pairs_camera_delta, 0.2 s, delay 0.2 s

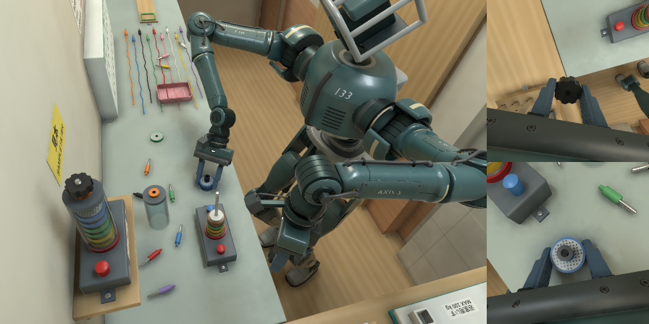R -114 64 1054, -25 95 19, -95 -28 14, 45. L 68 183 651, -23 74 63, 25 -58 78, 35. Base. Camera 856, 9 -66 -74

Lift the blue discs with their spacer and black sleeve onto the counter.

R: position x=+0 y=+0 z=+0 rotation rx=-0.2 ry=-0.1 rz=+0.1 grip=+15 | L: position x=+0 y=+0 z=+0 grip=-35 | base forward=+0 left=+0 turn_left=+0.0
